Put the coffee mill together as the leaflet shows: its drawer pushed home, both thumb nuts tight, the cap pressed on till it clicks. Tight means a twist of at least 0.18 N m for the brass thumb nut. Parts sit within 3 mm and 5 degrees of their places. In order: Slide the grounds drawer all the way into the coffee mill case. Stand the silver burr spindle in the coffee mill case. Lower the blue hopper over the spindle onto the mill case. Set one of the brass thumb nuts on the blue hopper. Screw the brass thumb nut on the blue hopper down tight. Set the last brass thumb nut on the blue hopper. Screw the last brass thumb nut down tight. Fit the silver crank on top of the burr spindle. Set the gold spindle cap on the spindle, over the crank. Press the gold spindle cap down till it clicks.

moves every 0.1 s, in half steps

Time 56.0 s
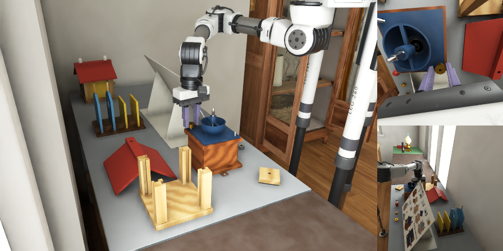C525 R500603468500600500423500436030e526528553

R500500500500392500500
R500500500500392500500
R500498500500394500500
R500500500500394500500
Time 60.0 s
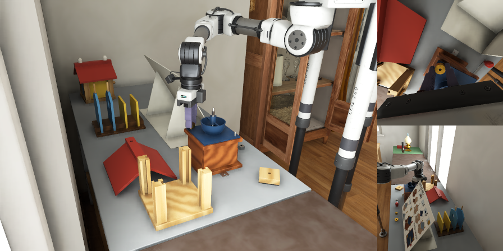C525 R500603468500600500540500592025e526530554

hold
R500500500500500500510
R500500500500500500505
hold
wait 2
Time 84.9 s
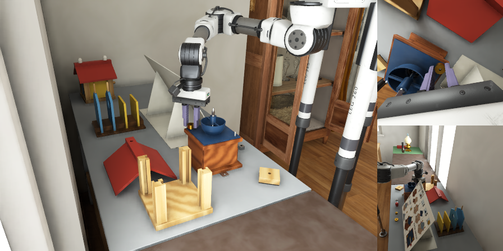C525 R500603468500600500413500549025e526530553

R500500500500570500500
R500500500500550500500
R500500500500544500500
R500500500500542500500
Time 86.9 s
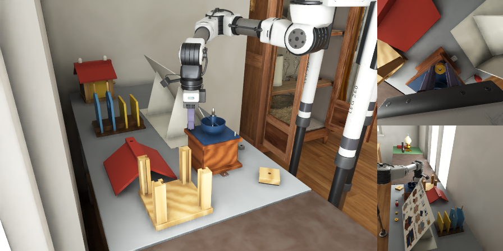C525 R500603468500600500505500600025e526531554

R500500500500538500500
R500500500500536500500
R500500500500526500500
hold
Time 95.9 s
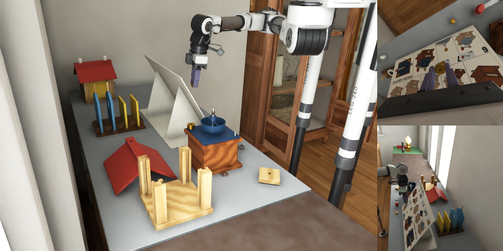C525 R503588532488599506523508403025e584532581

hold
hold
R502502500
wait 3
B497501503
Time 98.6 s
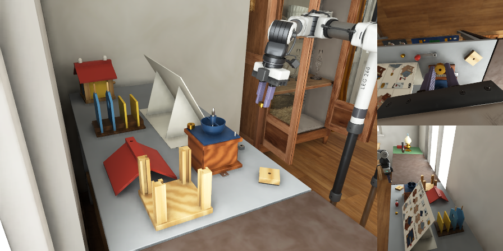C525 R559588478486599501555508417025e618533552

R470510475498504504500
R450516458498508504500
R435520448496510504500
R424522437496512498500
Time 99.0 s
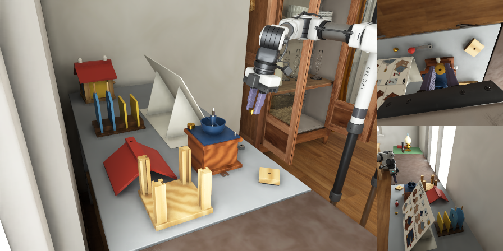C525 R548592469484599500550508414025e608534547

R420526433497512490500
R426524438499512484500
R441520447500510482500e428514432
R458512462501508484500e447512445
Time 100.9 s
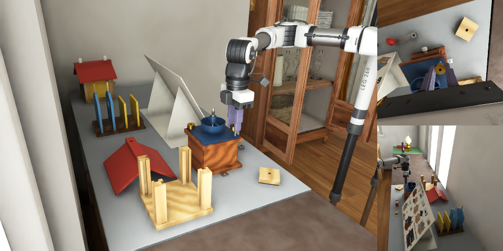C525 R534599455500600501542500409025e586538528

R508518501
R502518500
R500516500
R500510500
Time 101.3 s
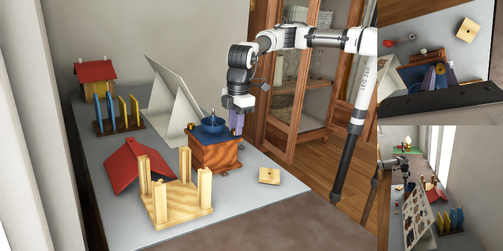C525 R535603455500600500542500409025e587540528

hold
hold
R500504502500544500500
R500504502500590500500
R500504500500614500500e500514498
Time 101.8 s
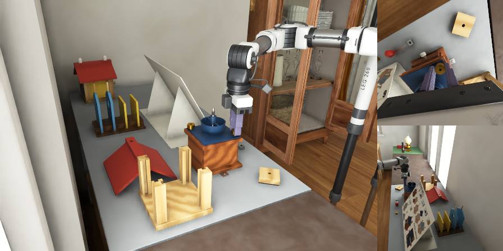C525 R535603455500600500514500401025e587540528

R500504500500616500500
R500504500500616500500
R500504502500616500500
R500504502500616500500
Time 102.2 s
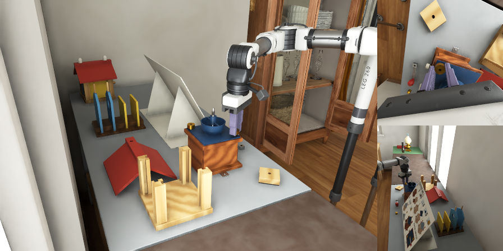C525 R535603455500600500437500422025e587542529

R500504502502616500500e502512502
R500504500502616500500
R500504500502616500500
R500504502500616500500
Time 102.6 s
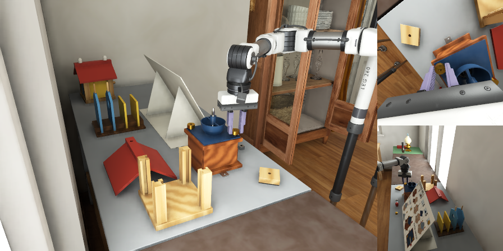C525 R535603455500600500400500493025e587544528

R500504502500616500500e502516500
R500504502502616500500
R500504502502618500500
R500504502502618500500
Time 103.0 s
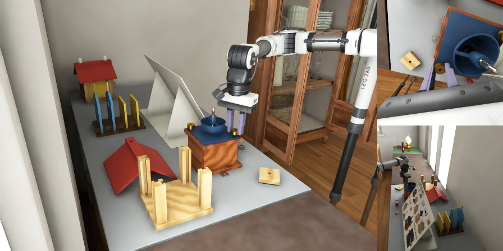C525 R535603455500600500427500568025e587546528

R500504502500616500500e502514500
R500504502502616500500
R500504500502616500500
R500504500502616500500e502520498
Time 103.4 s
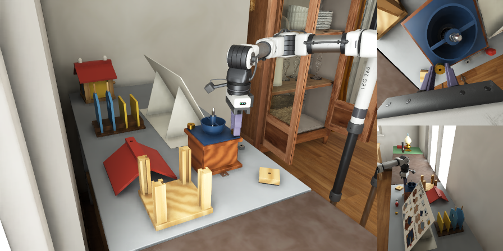C525 R535603455500600500499500600025e587548528

R500504500502616500500
R500504500502616500500
R500504500500616500500
R500504500500616500500
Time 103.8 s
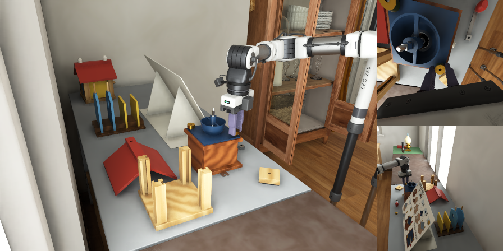C525 R535603455500600500572500569025e588551528

R500504500502616500500e502522496
R500504500502616500500
R500504500500608500500
R500504500500572500500
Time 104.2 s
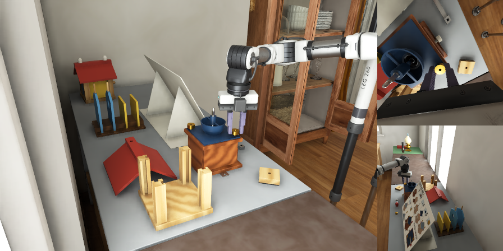C525 R535603455500600500600500496025e588555527

hold
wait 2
R500504500500500500510
R500504500500500500505
hold
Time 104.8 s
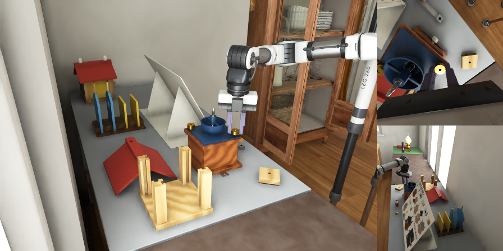C525 R535603455500600500599500484025e588556527

hold
hold
hold
R500500500500476500500
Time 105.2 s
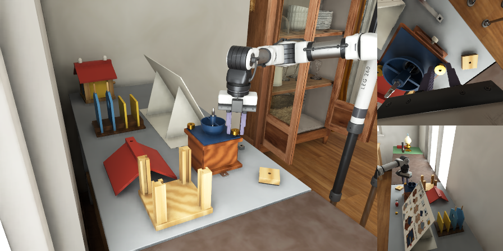C525 R535603455500600500599500483030e588556527

R500500500500434500500
R500500500500402500500
R500498500500390500500
R500498500500386500500e498486502
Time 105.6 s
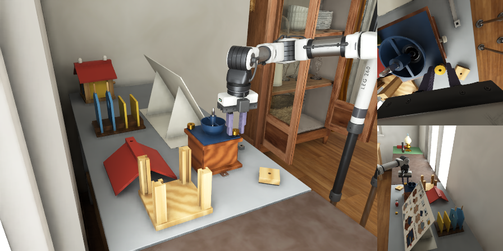C525 R535603455500600500591500542030e588553527

R500500500500386500500
R500500500500386500500
R500498500500388500500
R500498500500388498500
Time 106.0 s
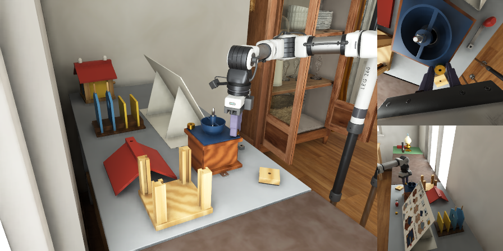C525 R535603455500600501533499595030e587549528

R500500500500388498500
R500500500498386500500e502494504
R500500500498386500500
R500498500500386500500
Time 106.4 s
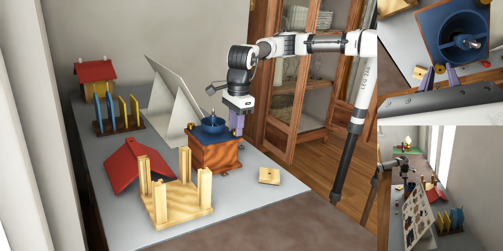C525 R535603455500600500454500589030e587547528

R500498500500388500500
R500500500500388500500
R500500502500388498500e502496504
R500500500500386498500
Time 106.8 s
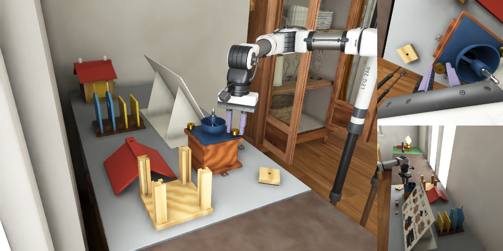C525 R535603455500600500404500529030e587544528

R500500500500386500500
R500500500500386500500
R500498500498388500500
R498498500500388498500
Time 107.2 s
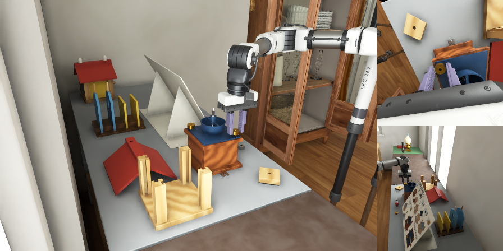C525 R535603455500600500413500451030e587542529

R500500500500388498500e500500500
R500500500500386500500
R500500500498386500500
R500500500500386500500
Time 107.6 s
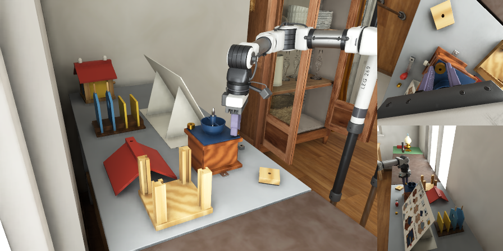C525 R535603455500600500476500403030e587541529

R500500500500388500500
R500500500500412500500
R500498502500454500500
hold
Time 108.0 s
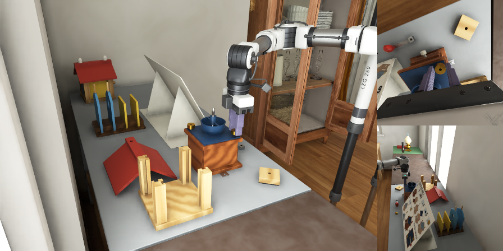C525 R535603455500600500535500406030e587540529

R500500500
hold
hold
R500500500500500500471
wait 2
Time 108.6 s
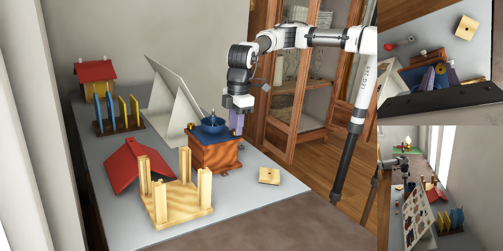C525 R535603455500600500535500406030e587540529

hold
hold
hold
R500500500500508500500
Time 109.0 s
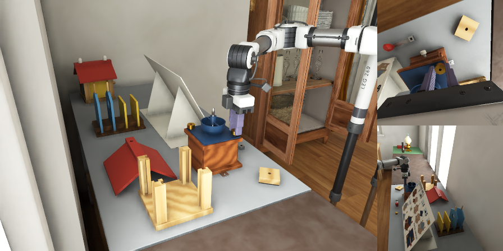C525 R535603455500600500535500406025e587540529

R500500500500544500500e500506500
R500500500500586500500
R500500500500608500500
R500500502500612500500e502508502
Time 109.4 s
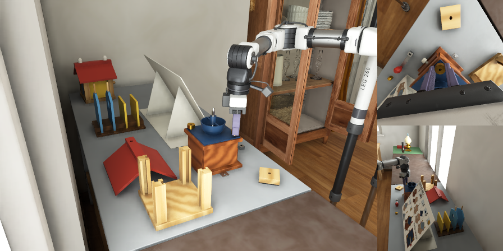C525 R535603455500600500476500403025e587541529

R500500502500614500500
R500500502502614500500
R500500500502614500500e498510496
R500500502500612500500
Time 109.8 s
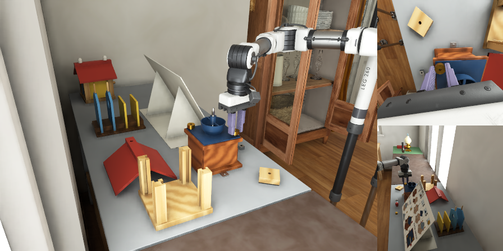C525 R535603455500600500413500450025e587543528

R500500502500612500500
R500500502500614500500
R500500502502614500500
R500500502502614500500e500512498
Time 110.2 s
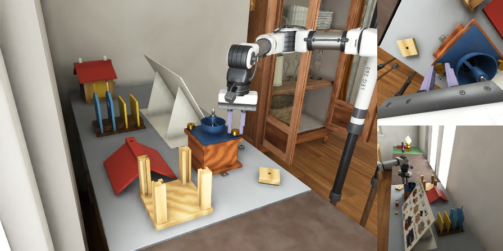C525 R535603455500600500404500528025e587544528

R500500502502612500500
R500500500500612500500
R502500500502614500500
R502500500502614500500
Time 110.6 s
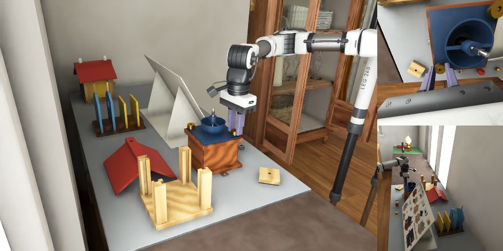C525 R535603455500600500454500589025e587546528

R502500500500612500500e500516496
R502500500500612500500
R502500500502614500500
R502500500502614500500
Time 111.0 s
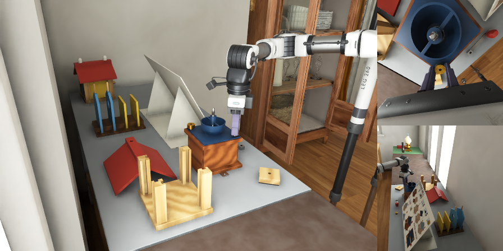C525 R534603455500600500532500595025e587549528

R502500500500612500500
R502500500500612500500e502518498
R502500498500614500500
R502500498500614500500
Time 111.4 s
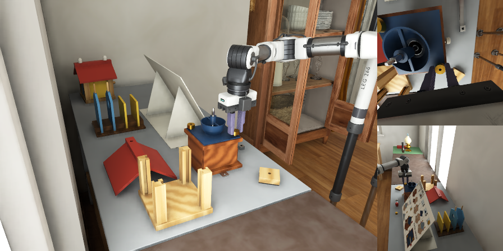C525 R535603455500600500591500542025e588552528

R502500498500612500500
R502500498500606500500e499518494
R502500498500568500500
R502500498500528500500
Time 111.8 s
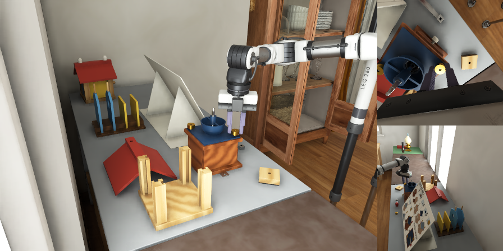C525 R535603455500600500599500484025e588555527

hold
hold
R502500498500498500510
R502500498500498500505
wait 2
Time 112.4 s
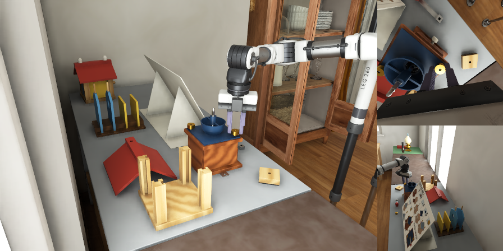C525 R535603455500600500598500482025e588555527

hold
hold
R500500500500492500500
R500500500500454500500
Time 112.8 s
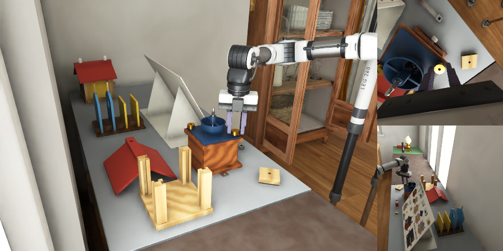C525 R535603455500600500599500485030e588555527

R500500500500414500500
R498500500500392500500
R498500500500388500500
R500500500500386498500e498490500
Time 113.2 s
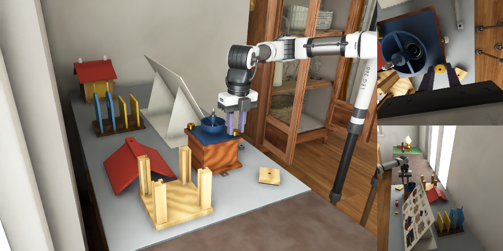C525 R535603455500600500586500551030e587551527

R500500500500386498500
R500500500500388500500
R500500500498388500500
R500500500498386500500
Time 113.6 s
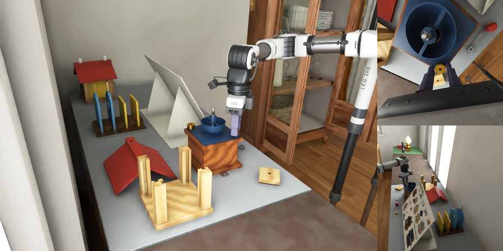C525 R535603455500600500523499597030e587549528

R500500500500386500500
R500500500500388500500
R500498500500388500500e498494498
R500500500500386500500
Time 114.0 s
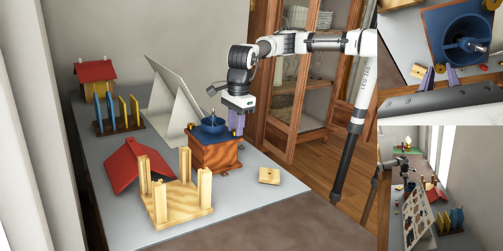C525 R535603455500600501446500584030e587546528

R500500500500386500500
R500500500500388498500
R500500500500388498500
R500500500498386500500
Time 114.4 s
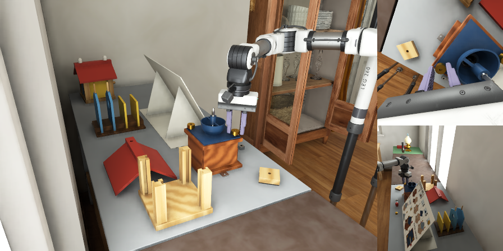C525 R535603455501600501402500519030e587544528

R500500500498386500500e500498500
R500500502500388500500
R500500500500388500500
R500500500500386500500
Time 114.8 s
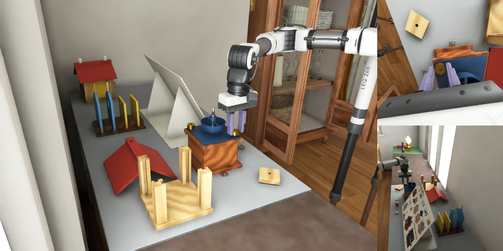C525 R535603455500600500418500442030e587542529

R500500500500386498500
R500500500500388498500
R500500500500388500500e500498500
R500500500500386500500
